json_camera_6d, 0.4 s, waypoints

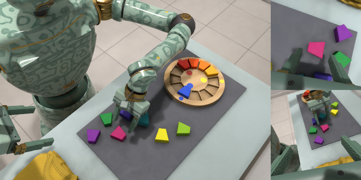R -256 94 646, 64 -1 77, 59 64 -49, 110. L -42 116 841, -30 80 52, -78 -52 35, 60. Base. Camera 1600, 0 -56 -83
{"right": {"position": [-0.256, 0.094, 0.646], "rotation": [0.486, -0.769, -0.416, 0.593, 0.640, -0.490], "gripper": 0.110}, "left": {"position": [-0.042, 0.116, 0.841], "rotation": [-0.547, 0.299, -0.782, -0.781, -0.518, 0.348], "gripper": 0.060}, "base": [0.000, 0.000, 0.000]}

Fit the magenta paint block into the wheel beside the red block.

{"right": {"position": [-0.256, 0.094, 0.646], "rotation": [0.486, -0.769, -0.415, 0.593, 0.639, -0.490], "gripper": 0.110}, "left": {"position": [-0.055, 0.150, 0.861], "rotation": [-0.547, 0.300, -0.782, -0.782, -0.518, 0.348], "gripper": 0.060}, "base": [0.000, 0.000, -0.001]}
